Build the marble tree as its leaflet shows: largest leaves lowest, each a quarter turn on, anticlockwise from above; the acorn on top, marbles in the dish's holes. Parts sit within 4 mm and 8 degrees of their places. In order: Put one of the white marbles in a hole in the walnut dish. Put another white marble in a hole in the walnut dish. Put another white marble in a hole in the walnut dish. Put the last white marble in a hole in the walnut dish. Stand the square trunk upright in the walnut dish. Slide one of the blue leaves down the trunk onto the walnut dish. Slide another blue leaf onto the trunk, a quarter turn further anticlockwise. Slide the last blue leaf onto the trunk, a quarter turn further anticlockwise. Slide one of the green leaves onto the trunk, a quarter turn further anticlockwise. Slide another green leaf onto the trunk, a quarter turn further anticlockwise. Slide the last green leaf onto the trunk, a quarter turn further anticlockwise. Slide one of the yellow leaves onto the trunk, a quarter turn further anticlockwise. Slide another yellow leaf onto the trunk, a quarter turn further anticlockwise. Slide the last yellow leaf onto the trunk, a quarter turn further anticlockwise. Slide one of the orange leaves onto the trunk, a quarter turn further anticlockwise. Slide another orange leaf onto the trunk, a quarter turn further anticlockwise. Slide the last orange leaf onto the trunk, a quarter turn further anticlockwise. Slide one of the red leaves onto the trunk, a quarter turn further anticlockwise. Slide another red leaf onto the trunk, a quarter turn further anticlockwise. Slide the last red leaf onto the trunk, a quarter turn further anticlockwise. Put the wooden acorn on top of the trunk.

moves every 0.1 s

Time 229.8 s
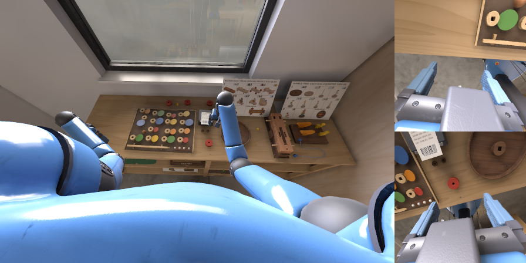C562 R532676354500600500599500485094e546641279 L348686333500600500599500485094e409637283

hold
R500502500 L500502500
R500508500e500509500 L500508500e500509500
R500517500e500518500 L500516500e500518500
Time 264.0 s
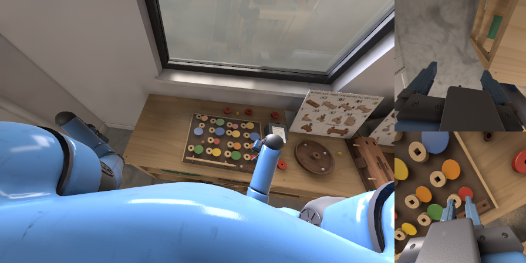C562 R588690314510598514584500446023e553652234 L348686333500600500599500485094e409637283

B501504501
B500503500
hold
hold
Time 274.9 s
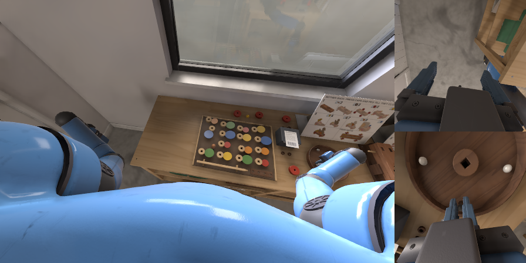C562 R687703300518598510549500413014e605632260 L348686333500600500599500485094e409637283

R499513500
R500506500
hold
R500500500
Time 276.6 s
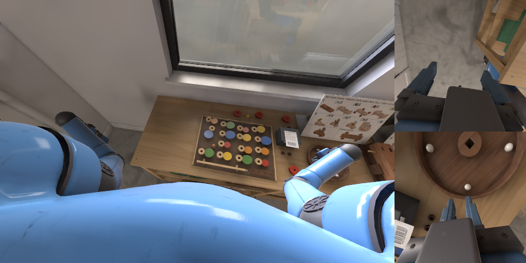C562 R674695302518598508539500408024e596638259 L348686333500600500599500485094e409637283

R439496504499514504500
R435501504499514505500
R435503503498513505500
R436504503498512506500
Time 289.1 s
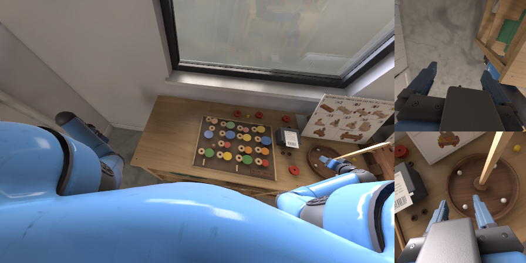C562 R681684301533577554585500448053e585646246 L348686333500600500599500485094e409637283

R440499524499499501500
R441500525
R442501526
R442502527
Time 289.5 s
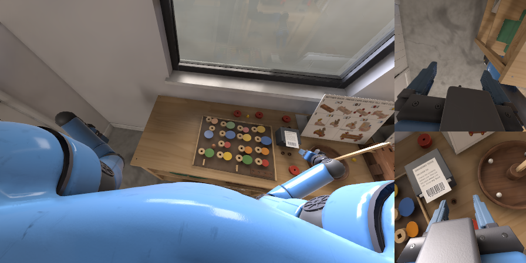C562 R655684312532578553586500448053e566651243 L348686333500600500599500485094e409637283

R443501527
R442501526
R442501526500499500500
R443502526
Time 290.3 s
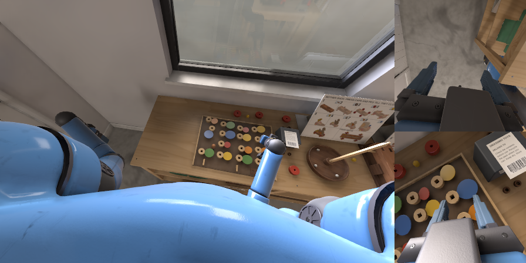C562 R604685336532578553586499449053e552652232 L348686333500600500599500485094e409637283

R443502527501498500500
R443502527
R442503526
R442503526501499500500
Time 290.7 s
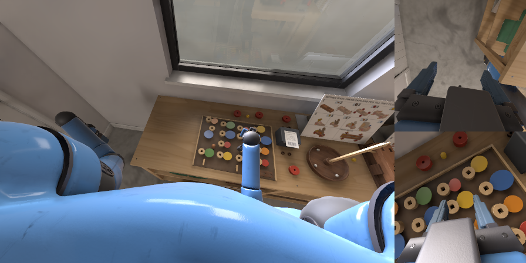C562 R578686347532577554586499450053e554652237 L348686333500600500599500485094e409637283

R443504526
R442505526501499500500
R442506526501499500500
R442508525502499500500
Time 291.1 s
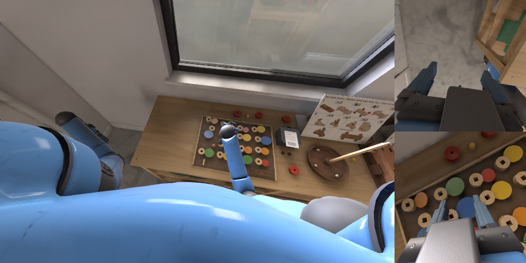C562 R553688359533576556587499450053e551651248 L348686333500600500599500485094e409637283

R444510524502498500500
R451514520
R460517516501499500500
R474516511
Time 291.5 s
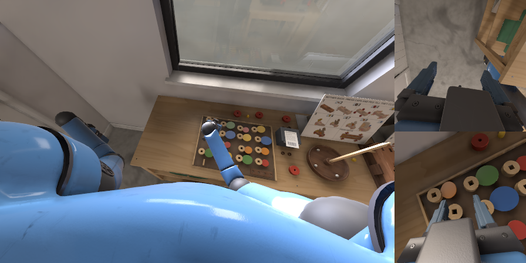C562 R531695368533574558587500452053e544648260 L348686333500600500599500485094e409637283

R487513505
R495507501
hold
hold
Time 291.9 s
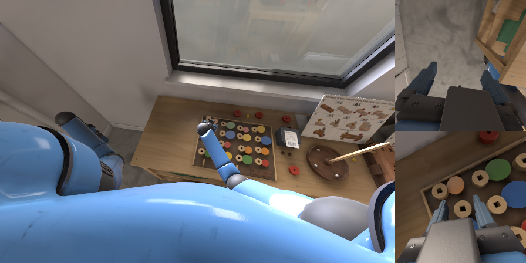C562 R527698369532574559588500452053e542647263 L348686333500600500599500485094e409637283

R501500500
hold
R500504500
R500508500
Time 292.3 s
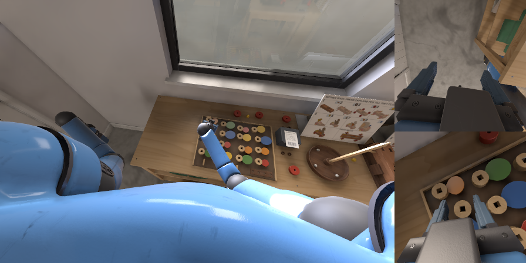C562 R527699369532575558588500452053e542647263 L348686333500600500599500485094e409637283

R500514500
R500519500
R500516499
R500510499
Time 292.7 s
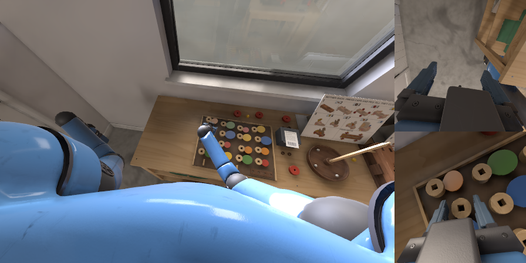C562 R527706369532575558588500452053e541647264 L348686333500600500599500485094e409637283

R500505500
hold
hold
R500499500501500500460
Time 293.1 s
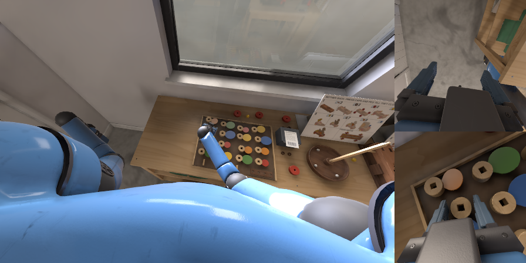C562 R527707369532574559588500452053e541646264 L348686333500600500599500485094e409637283

R500500500500500500460
R500500500500500500460
hold
hold
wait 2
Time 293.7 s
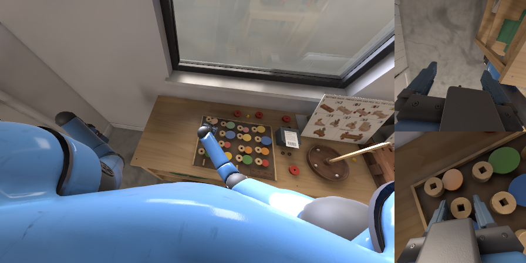C562 R527707369532574559588500452053e541647264 L348686333500600500599500485094e409637283

hold
hold
R500500499500500500460
R500498499500500500490
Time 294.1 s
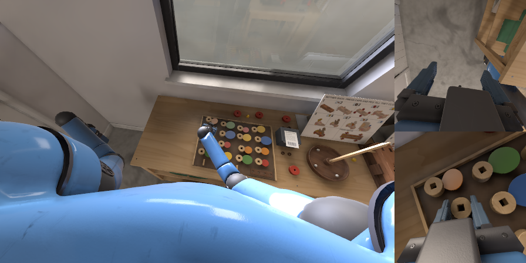C562 R527707369532574559588500452042e541647264 L348686333500600500599500485094e409637283

R500493500500500500490
R500486500500500500490
R503480499
R508475498
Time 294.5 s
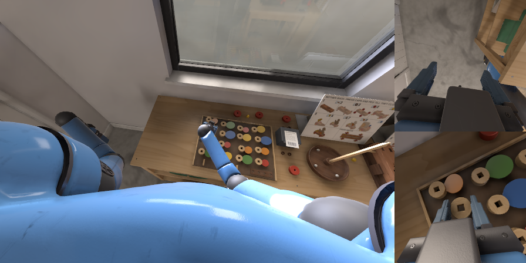C562 R528700369532574559588500452042e542647262 L348686333500600500599500485094e409637283

R520469495500501500500
R533465492500502500500
R543465489500502500500
R550467487500502499500
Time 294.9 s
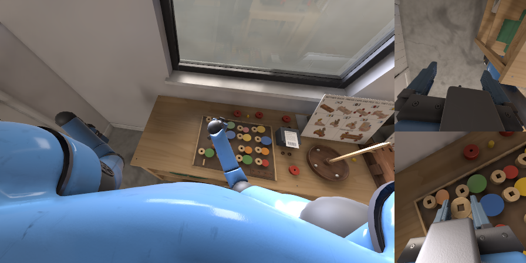C562 R544685365533574558587501450042e547649256 L348686333500600500599500485094e409637283

R554469485500502499500
R554471484500502499500
R554473484500502499500
R555473484500502500500
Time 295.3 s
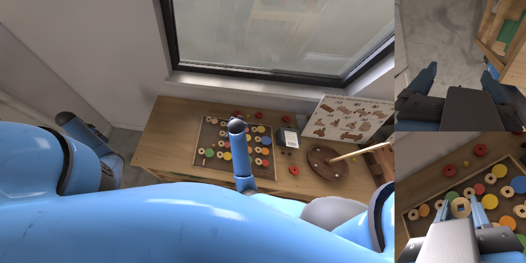C562 R567673358534574557586500448042e553651248 L348686333500600500599500485094e409637283

R555474483500502500500
R555474482
R555474482500502499500
R555474482
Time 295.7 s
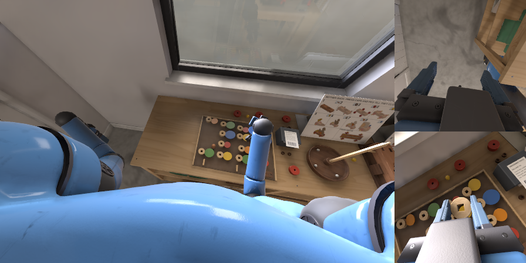C562 R592661350535574557585500447042e556651245 L348686333500600500599500485094e409637283

R555474482
R554474482
R555474482
R554474481
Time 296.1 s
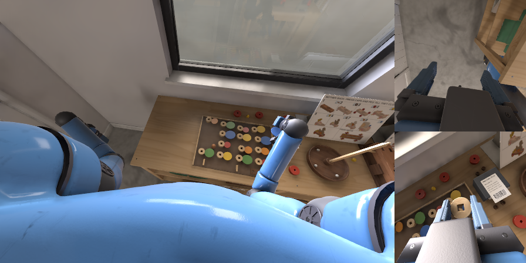C562 R616650342536574557585500447042e561651249 L348686333500600500599500485094e409637283

R554474481
R554474481
R554473481
R553473480
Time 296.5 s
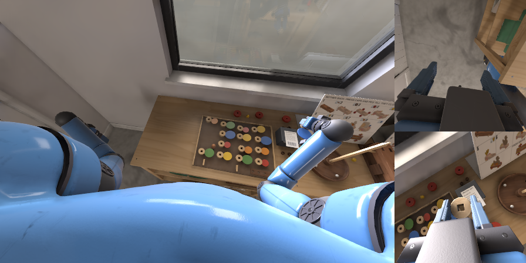C562 R639638333536574557585500447042e573647256 L348686333500600500599500485094e409637283

R553473480
R553474480
R553473480500500500500
R553473480
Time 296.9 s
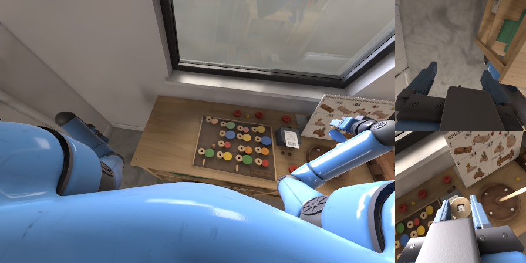C562 R663626324535574557585500447042e591640260 L348686333500600500599500485094e409637283

R552472479
R552472479500499500500
R552472480
R551473480
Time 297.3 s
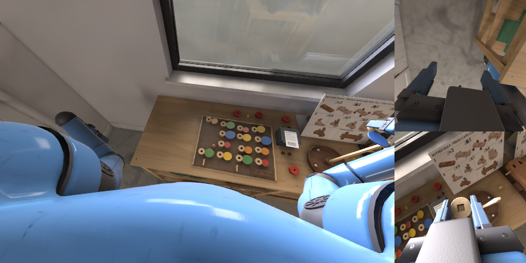C562 R686614315534574557585501448042e610628260 L348686333500600500599500485094e409637283

R546476481500500499500
R539479484
R527485489
R516490493500500500500
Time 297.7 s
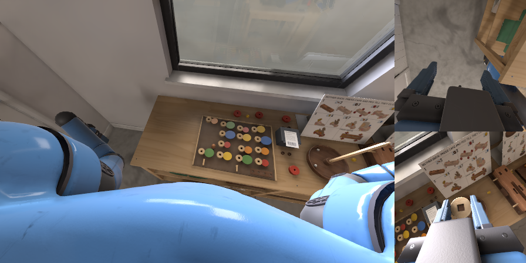C562 R701606309534574557586500448042e623616258 L348686334500600500599500485094e409637283

R507495497
hold
hold
R503506499
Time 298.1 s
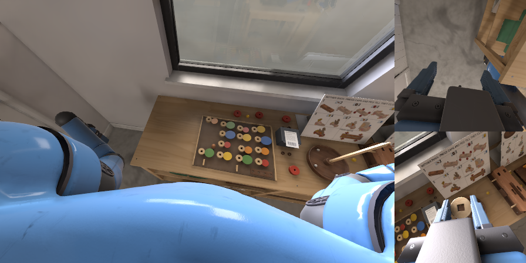C562 R702606308535574557586500448042e624615257 L348686333500600500599500485094e409637283

R506513497
R508522496
R509528495
R507532496
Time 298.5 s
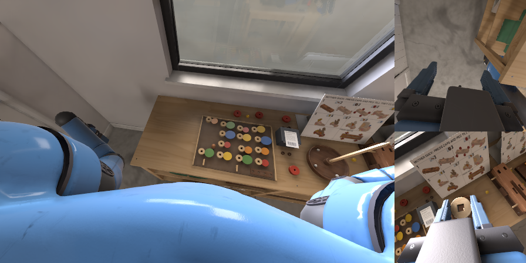C562 R706616307534574558586500449042e623617255 L348686333500600500599500485094e409637283

R504531498
R501528499
R500524499
R500523499
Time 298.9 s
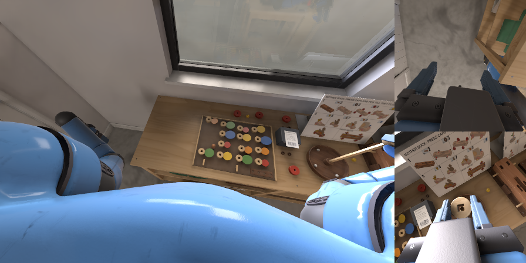C562 R707629306534574557586500448042e619622254 L348686333500600500599500485094e409637283

R500524500
R500534500
R500545500
R500553500
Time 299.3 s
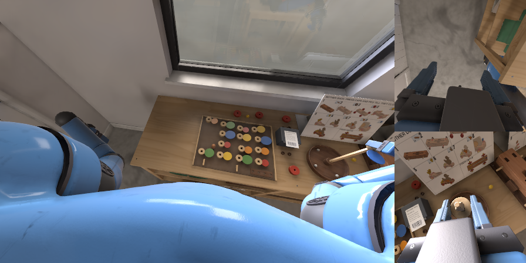C562 R707645306534574558586500449042e614627253 L348686333500600500599500485094e409637283

R500555499
R499556499
R499557499
R500557500
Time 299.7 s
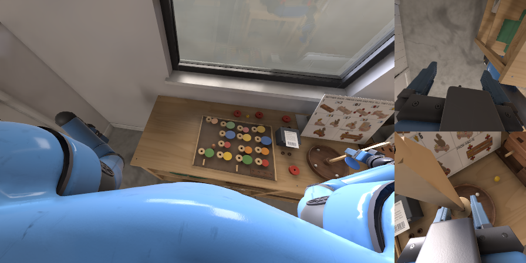C562 R707671306534574558586501449042e610631251 L348686333500600500599500485094e409637283

R500556500
R500552500
R500546500
R500533500
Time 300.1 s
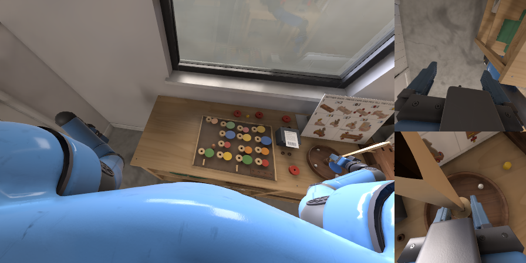C562 R706693306534574558586500448042e611630252 L348686333500600500599500485094e409637283

R500520499
R500508499
hold
hold
hold
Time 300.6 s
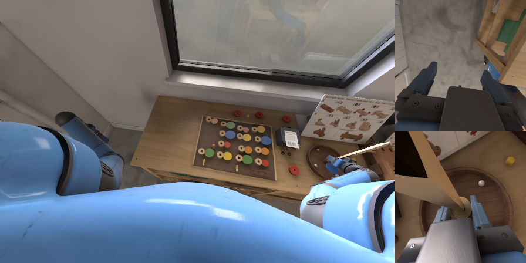C562 R707697306535574557586500448042e613628252 L348686333500600500599500485094e409637283

R500500501500500500511
hold
hold
hold
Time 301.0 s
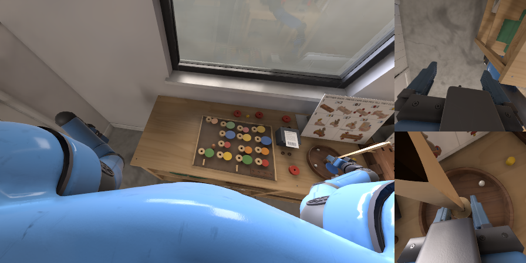C562 R707697306535574557586500448046e613628252 L348686333500600500599500485094e409637283

hold
hold
R500499499
R498494496
R495488492
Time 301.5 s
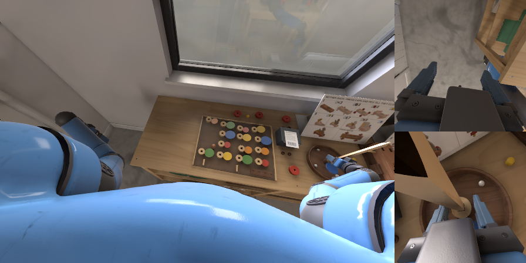C562 R706695306534574557586500448053e612629252 L348686333500600500599500485094e409637283

R491484489
R484482489499501500500
R470484493498503501500
R456487499498505502500
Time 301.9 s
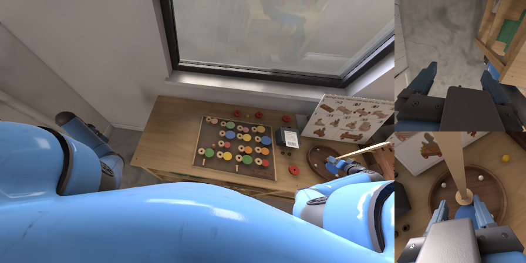C562 R698688301535575555584500446053e600638249 L348686334500600500599500485094e409637284

R445491507498506502500
R439494514498507501500
R437497519498506501500
R438499521499506502500
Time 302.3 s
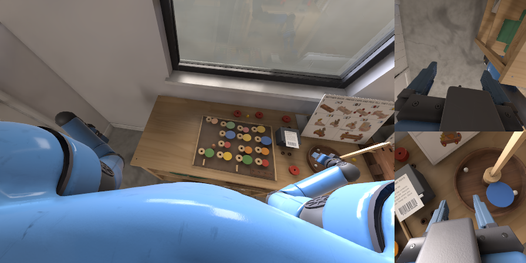C562 R673685306539578549579499438053e577648246 L348686333500600500599500485094e409637283

R439500523499505502500
R439501524499505501500
R440501524500505501500
R440501525500504501500
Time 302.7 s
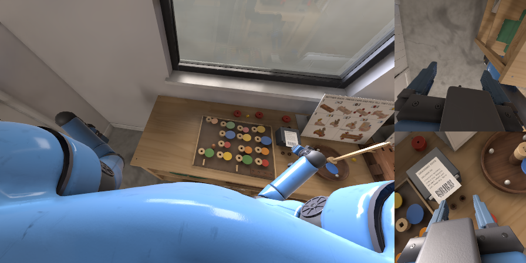C562 R646685317542579544573500432053e560652241 L348686333500600500599500485094e409637283

R440501525500504500500
R440502526500504500500
R440502526501504500500
R441502525501504500500
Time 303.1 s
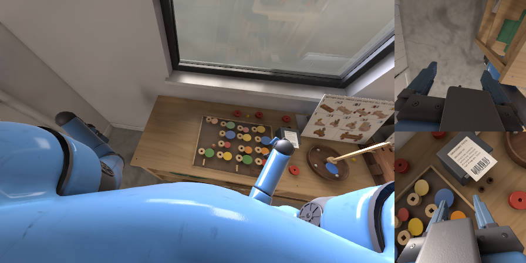C562 R620686328545579541568499427053e554652235 L348686333500600500599500485094e409637283

R441502526501504500500
R440502526501503500500
R440502526500503500500
R440503526500503500500
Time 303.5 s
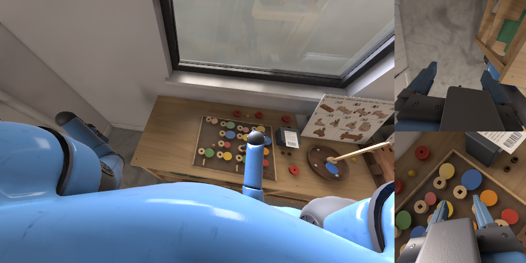C562 R593686339549578539563499423053e554652237 L348686334500600500599500485094e409637283

R441505526501503500500
R440506526501504499500
R440507525501504499500
R441510524502503499500
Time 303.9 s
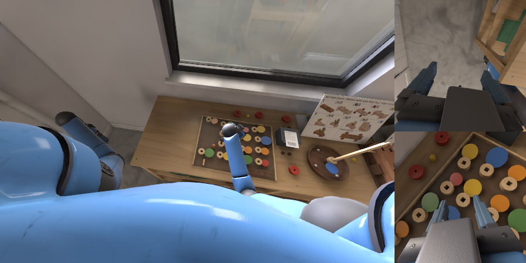C562 R567689350553576537558499419053e551651250 L348686333500600500599500485094e409637283

R447515521502502499500
R456518517501502499500
R471517510
R485514505500501500500
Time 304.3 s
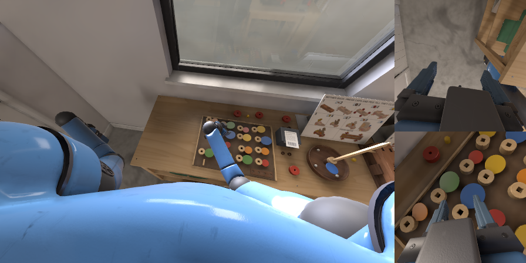C562 R548696357556574537556500417053e544648261 L348686333500600500599500485094e409637283

R494509502
hold
hold
hold
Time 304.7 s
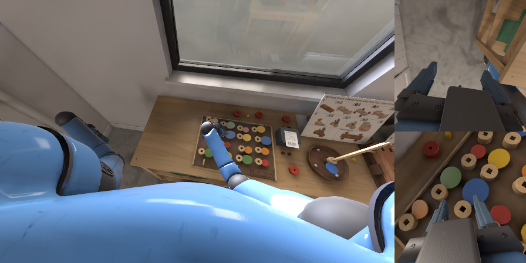C562 R546698358556574537555500417053e543647263 L348686333500600500599500485094e409637283

R500508499
R500516499500499500500
R500518500
R500516500
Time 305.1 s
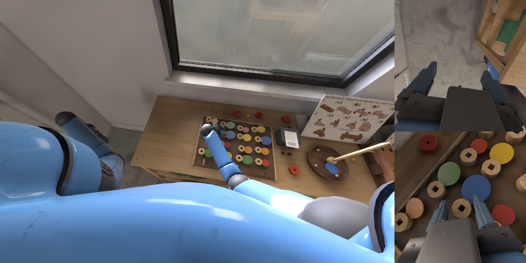C562 R546704358556574537556500417053e543647263 L348686333500600500599500485094e409637283

R500510500
hold
hold
hold
R501500499500500500460
